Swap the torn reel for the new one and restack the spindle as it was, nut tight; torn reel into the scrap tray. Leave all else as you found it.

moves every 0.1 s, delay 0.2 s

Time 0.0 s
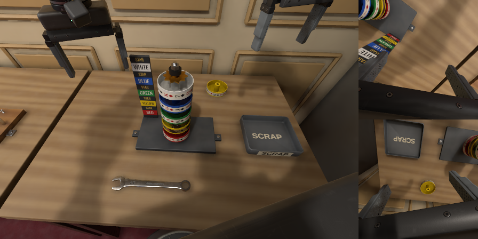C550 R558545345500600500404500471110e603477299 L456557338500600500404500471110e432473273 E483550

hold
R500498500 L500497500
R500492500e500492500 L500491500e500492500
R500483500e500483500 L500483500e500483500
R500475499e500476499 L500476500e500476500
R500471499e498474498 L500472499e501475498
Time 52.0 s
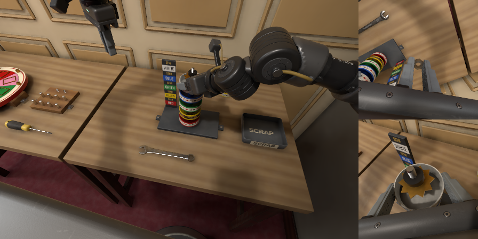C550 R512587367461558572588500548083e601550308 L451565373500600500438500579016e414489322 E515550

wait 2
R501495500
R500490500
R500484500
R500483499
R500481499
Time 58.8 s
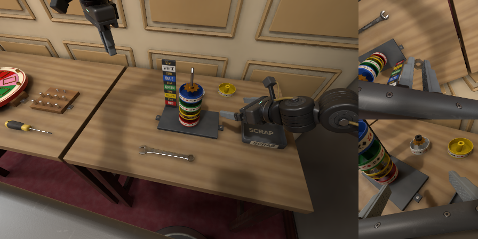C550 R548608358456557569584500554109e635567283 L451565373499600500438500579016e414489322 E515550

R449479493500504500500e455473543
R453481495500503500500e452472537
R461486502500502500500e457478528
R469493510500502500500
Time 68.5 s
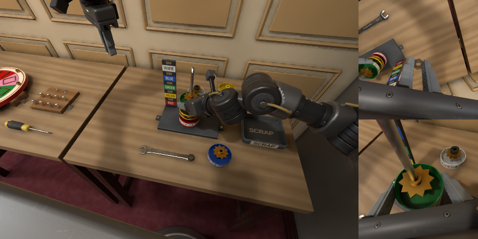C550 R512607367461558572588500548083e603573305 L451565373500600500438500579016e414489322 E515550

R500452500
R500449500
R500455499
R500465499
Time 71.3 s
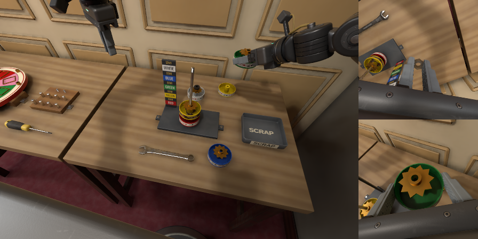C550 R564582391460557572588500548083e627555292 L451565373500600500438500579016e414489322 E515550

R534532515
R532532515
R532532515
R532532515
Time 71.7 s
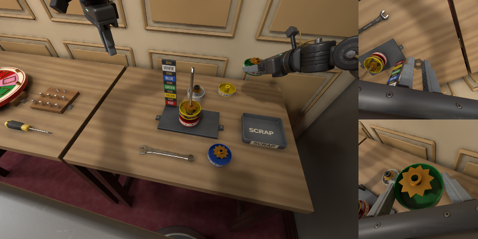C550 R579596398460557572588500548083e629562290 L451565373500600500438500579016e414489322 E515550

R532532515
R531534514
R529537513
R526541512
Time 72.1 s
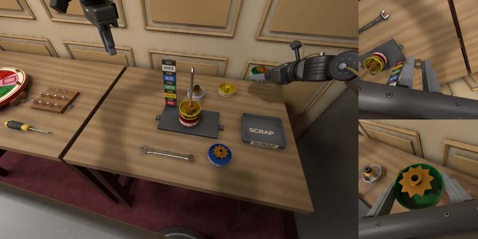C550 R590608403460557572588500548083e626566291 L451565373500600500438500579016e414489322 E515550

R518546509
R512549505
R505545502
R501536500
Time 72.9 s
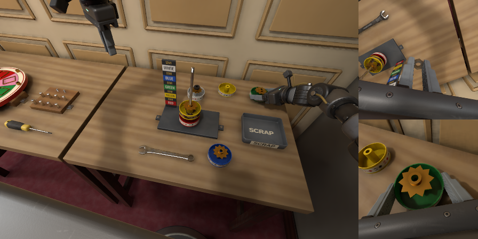C550 R599638407461557572588500548083e614579297 L451565373500600500438500579016e414489322 E515550

hold
hold
R500500500500500500510
hold
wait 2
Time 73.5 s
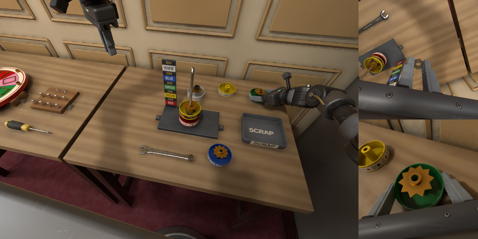C550 R599638407460557572588500548083e614579297 L451565373500600500438500579016e414489322 E515550

hold
hold
R500497499500500500503
R501492498
R503481495500500500508
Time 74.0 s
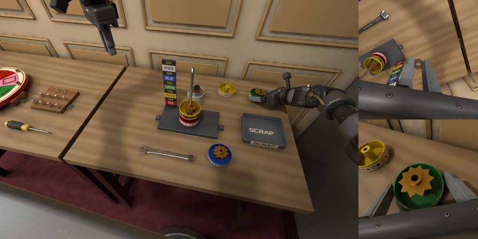C550 R599638407461557572588500548096e614579297 L451565373500600500438500579016e414489322 E515550

R504470492
R502464488500500500505
R496467485
R485472482
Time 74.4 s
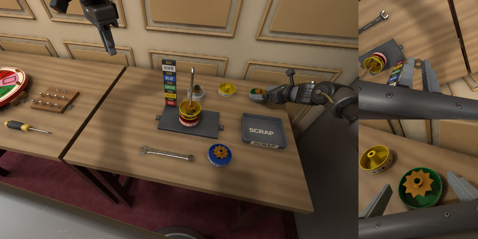C550 R600630405461557572588500548109e623575292 L451565373500600500438500579016e414489322 E515550

R472479479
R461484475
R455485471
R452486469
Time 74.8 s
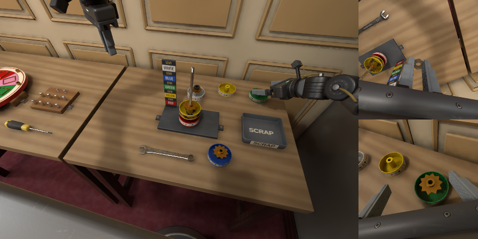C550 R590619396461557572588500548109e631574285 L451565373500600500438500579016e414489322 E515550

R449487468
R450489469
R449490469
R449495469
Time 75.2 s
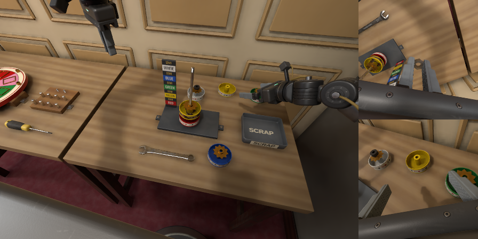C550 R573614385461557572588500547109e633576282 L451565373500600500438500579016e414489322 E515550

R449498469
R449502468
R449504468
R450507469
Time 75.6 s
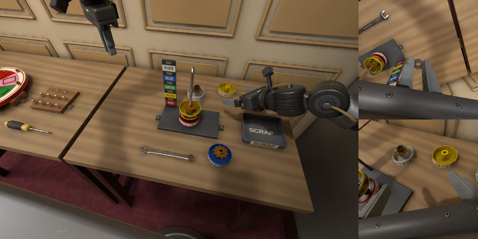C550 R550612371461557572588500548109e629578285 L451565373500600500438500579016e414489322 E515550

R450509469
R452509471
R456508475
R463507486
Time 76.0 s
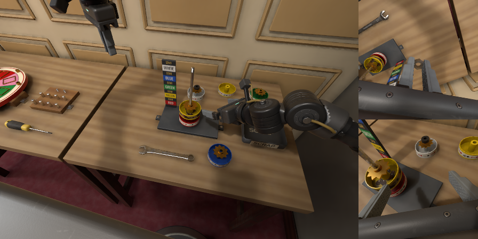C550 R533615360461557572588500548109e620583291 L451565373500600500438500579016e414489322 E515550

R470507499
R476507513500500499494
R479506525
R483505528500500500488
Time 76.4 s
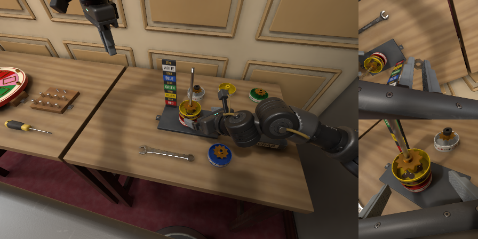C550 R519618357461557572588500548109e609586297 L451565373500600500438500579016e414489322 E515550

R488503522
R494501512
hold
hold
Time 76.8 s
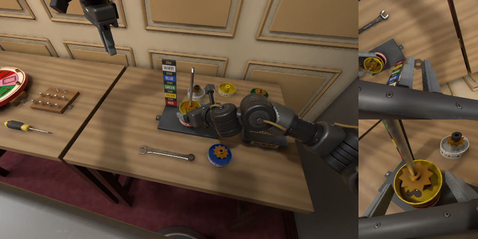C550 R512620366461558572588500548097e603587300 L451565373500600500438500579016e415489322 E515550

R500500500
R500500500500500500483
hold
hold
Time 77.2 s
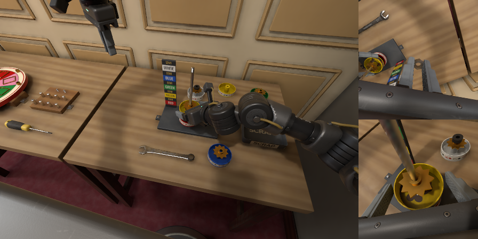C550 R512620367461557572588500548097e603587300 L451565373500600500438500579016e414489322 E515550

hold
hold
hold
R500494500
R500486500
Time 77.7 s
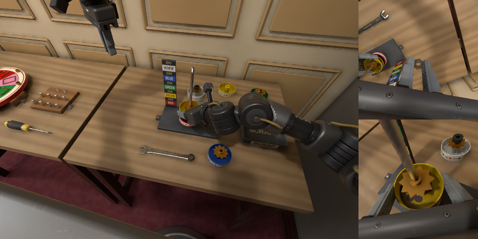C550 R512620367461558572588500548083e603587300 L451565373500600500438500579016e414489322 E515550

R500472500
R500461500
R500448500
R500443500
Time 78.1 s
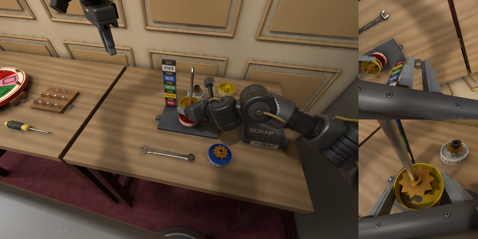C550 R512610367461557572588500548083e602580303 L451565373500600500438500579016e414489322 E515550

R500441500
R500445500
R500453500e495453507
R500462500e499454504
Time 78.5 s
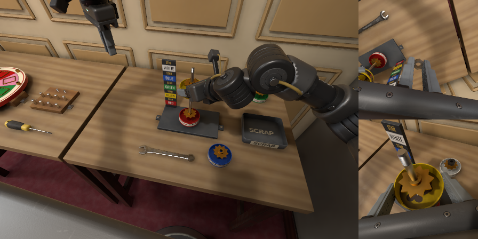C550 R512588367461557572588500548083e599562308 L451565373500600500438500579016e414489322 E515550

R500468500e499460502
R500471499e500465499
R500473499e501464497
R501472500e502467496
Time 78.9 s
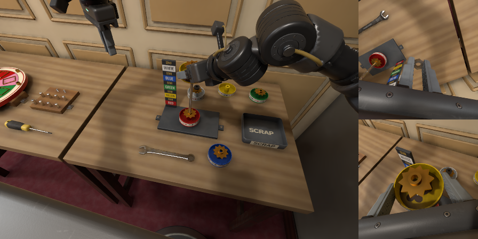C550 R512573367461558572588500548083e599546309 L451564373500600500438500579016e414489322 E515550

R507476499500501500500e503477496
R514482497500502500500e509479493
R526492495500504500500e521481488
R537503493500506500500e528491486
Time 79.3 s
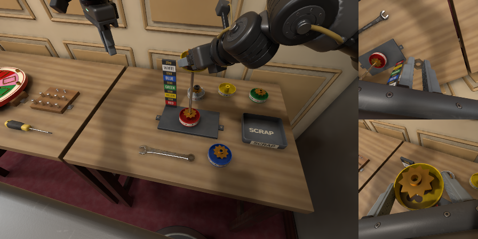C550 R515565366462558572588500547083e600535307 L451565373500600500438500579016e415489322 E515550

R545510491500507500500e533499484
R548512491500508500500e534496481
R548514491500508500500e535497479
R547517491500508500500e533505480
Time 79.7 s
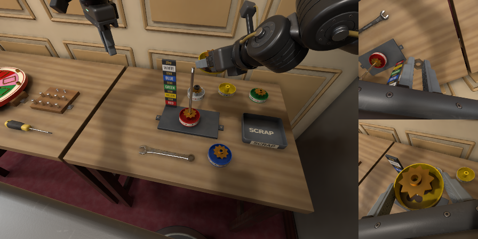C550 R531568363469558576592500538083e612532301 L451565373500600500438500579016e414489322 E515550

R545522491500508500500e530513482
R543526491500508500500e527517483
R541529492500508500500e525519483
R539532492500508500500
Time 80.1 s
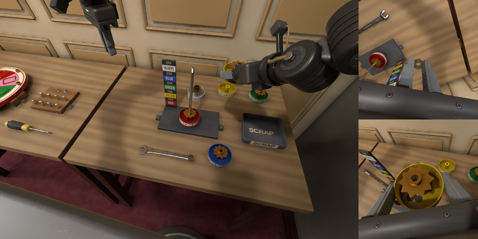C550 R551578359478557579596500526083e625536293 L451565373500600500438500579016e414489322 E515550

R537533493500508500500
R535535493500508500500
R534537493500508500500
R533538493500508500500e517537479
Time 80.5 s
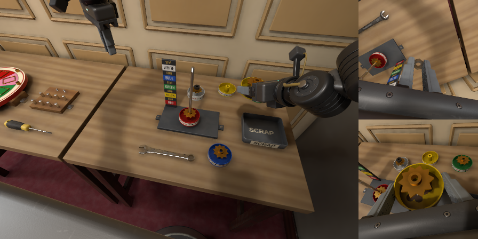C550 R566591356487557581599500516083e634546286 L451564373500600500438500579016e414489322 E515550

R534538493500508500500
R533538493500508500500
R531541493500507500500
R527545494500506500500
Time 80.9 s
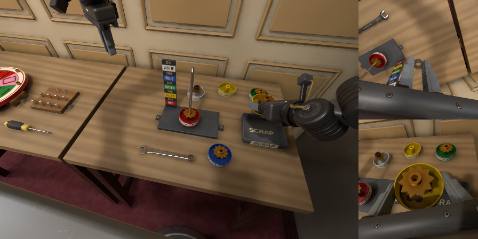C550 R578605354495557582600500506083e641561276 L451565373500600500438500579016e414489322 E515550

R520550496500505500500
R513552497e505542470
R506547498501502500500e501535477
R502539499
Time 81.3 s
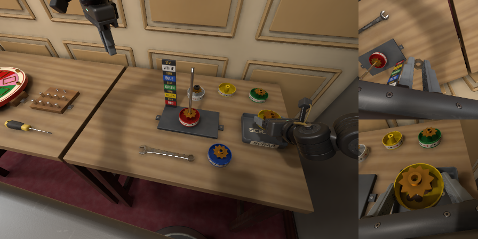C550 R586624352501558581600500499083e645577264 L451565373500600500438500579016e414489322 E515550

R499526500501500500500
R498516500
R499507500
hold
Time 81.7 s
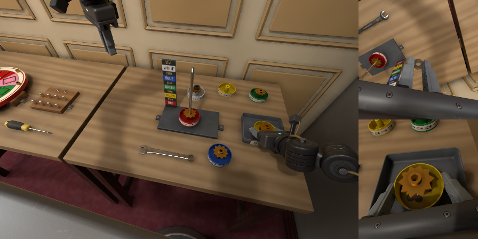C550 R587637352502558582600500498083e645586259 L451565373500600500438500579016e414489322 E515550

hold
R499500500500500500510
hold
hold
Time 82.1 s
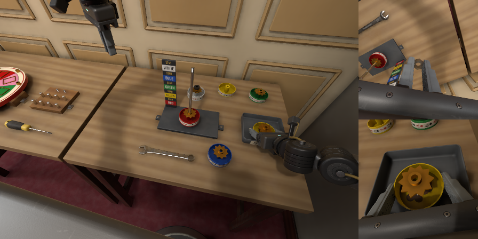C550 R587637352502557582600500498089e644586259 L451565373500600500438500579016e414489322 E515550

hold
R500499500
R500495499
R500489497500500500510
R499479493
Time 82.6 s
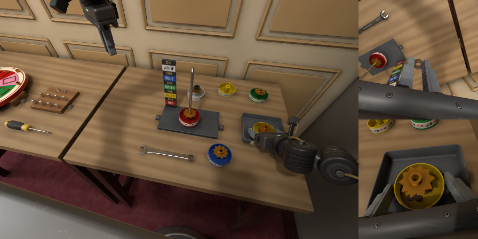C550 R587637352502557582600500498093e644586259 L451565373500600500438500579016e414489322 E515550

R499471492500499500515
R498470495
R497474500500498500500
R493483510500496500500
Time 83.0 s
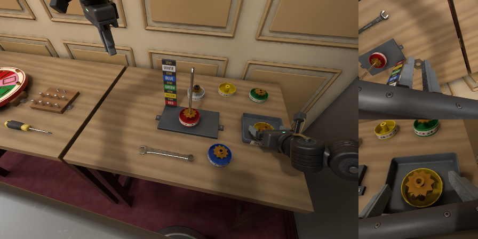C550 R586627349501557582600500499108e647580260 L451565373500600500438500579016e414489322 E515550

R491491522500494500500
R488499534500492500500
R485503543500489500500
R483506549500488500500
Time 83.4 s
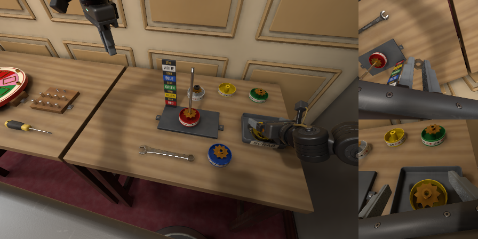C550 R582623359493557582600500509108e644577266 L451565373500600500438500579016e414489322 E515550

R482506551500487500500e479499530
R481505552500487500500
R482505552500487500500
R481506552500487500500
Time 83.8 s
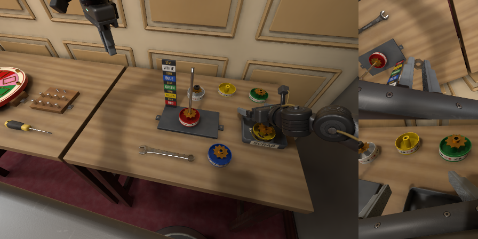C550 R576625377480557579597500524108e636577278 L451565373499600500438500579016e414489322 E515550

R482506552501487500500
R482506551501488500500
R482505550500488500500
R484505545500489500500
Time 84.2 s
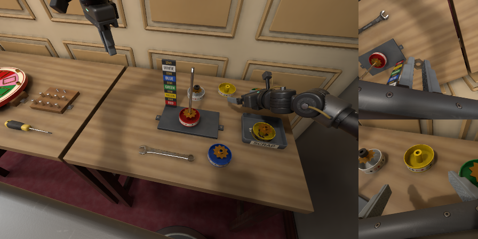C550 R568628400465557574590500543108e623577292 L451565373499600500438500579016e414489322 E515550

R487504538501491500500
R491503527501494500500
R494501517501496500500
R498500508500498499500
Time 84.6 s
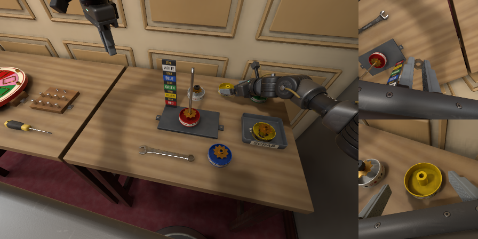C550 R563629413457557570585501552108e604574304 L451565373500600500438500579016e415489322 E515550

hold
hold
hold
hold
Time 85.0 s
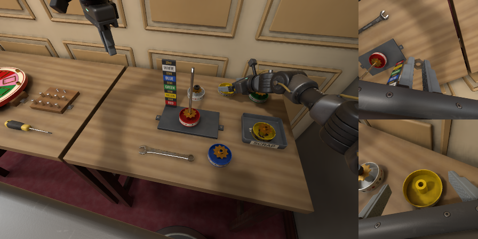C550 R563629415456558569584500554108e599573306 L451565373500600500438500579016e414489322 E515550

R500501500
R500502501
R500504501
R499505502
R500506502
R500506502
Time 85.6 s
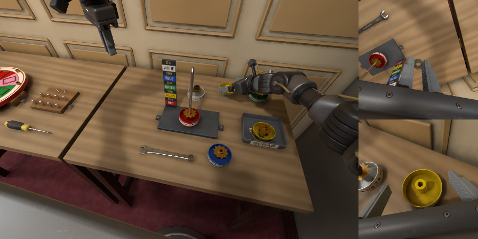C550 R563630416456557569584500554108e598574307 L451565373500600500438500579016e414489322 E515550

R500506502
R500506502
R500506502500500500490
R500506501
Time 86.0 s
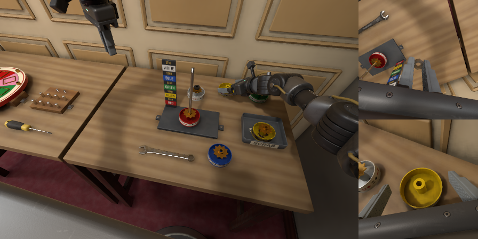C550 R563633417456558569584500554108e594575307 L451565373500600500438500579016e414489322 E515550

R499505501
R500505501
R499506502501500500493
R499506502
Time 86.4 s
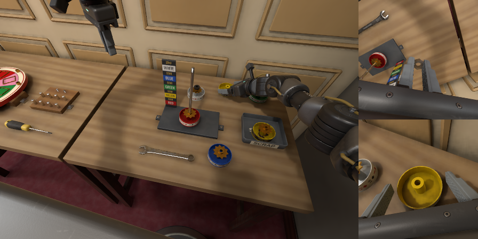C550 R562635417456557569584500554098e591576308 L451565373500600500438500579016e414489322 E515550

R498506501
R499506501
hold
hold
